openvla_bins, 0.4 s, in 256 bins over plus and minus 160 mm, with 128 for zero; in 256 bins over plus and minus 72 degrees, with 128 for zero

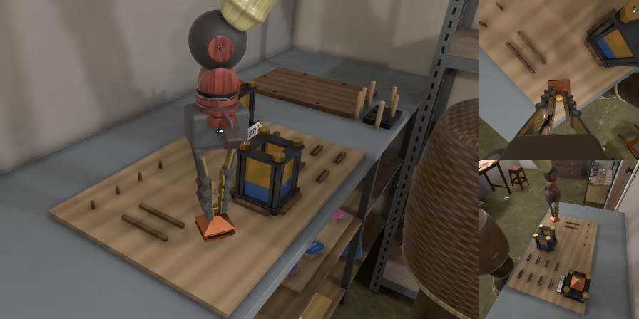R -43 74 732, -4 86 50, 94 -14 32, 15. Camera 546, 5 -86 -50

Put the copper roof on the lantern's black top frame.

149 64 127 129 111 118 17
